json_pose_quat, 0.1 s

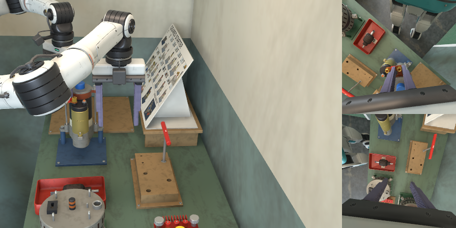R 408 -346 289, 0 -1 -100, 90 -43 1, 80. L 389 -22 234, 0 0 -100, -39 92 0, 23. Base. Camera -68 -1226 846, 52 71 -47, 82 -56 7
{"right": {"position": [0.408, -0.346, 0.289], "rotation": [0.004, 0.846, 0.534, 0.000], "gripper": 0.080}, "left": {"position": [0.389, -0.022, 0.234], "rotation": [0.001, 0.201, -0.980, -0.001], "gripper": 0.023}, "base": [0.000, 0.000, 0.000]}

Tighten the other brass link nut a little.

{"left": {"position": [0.389, -0.022, 0.236], "gripper": 0.029}}
